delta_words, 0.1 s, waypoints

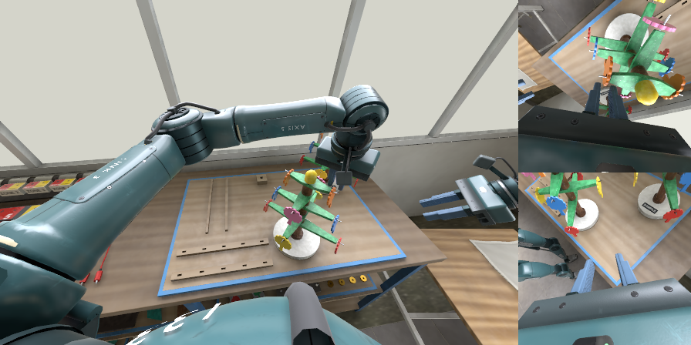R 457 374 295, -58 76 28, 44 1 90, 40. L 198 303 323, 16 96 21, -80 1 60, 16. Base. Camera 618, 0 64 77, 100 0 0

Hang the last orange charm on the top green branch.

R right 0 tipaway 0 open 1 L left 15 up 27 near 8 tipaway 0 B500501499
